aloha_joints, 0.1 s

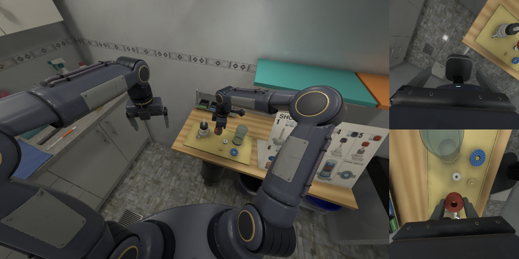R joints 12 38 25 89 -39 65 -47, 516 -199 105, 0 0 -100, -97 26 0, 43. L joints -27 19 -2 88 -18 82 29, 430 115 273, 0 0 -100, 0 -100 0, 110. Torso joints 520. Base. Camera 49 -10 680, 64 -8 -76, -12 -99 0
[-0.467, 0.330, -0.028, 1.534, -0.309, 1.437, 0.506, 1.00, 0.208, 0.658, 0.437, 1.546, -0.679, 1.142, -0.816, 0.39, 0.520, 0.000, 0.000, 0.000]

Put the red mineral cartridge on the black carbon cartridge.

[-0.467, 0.331, -0.029, 1.533, -0.309, 1.438, 0.505, 1.00, 0.144, 0.646, 0.456, 1.435, -0.641, 1.274, -0.826, 0.30, 0.520, 0.000, 0.000, 0.000]
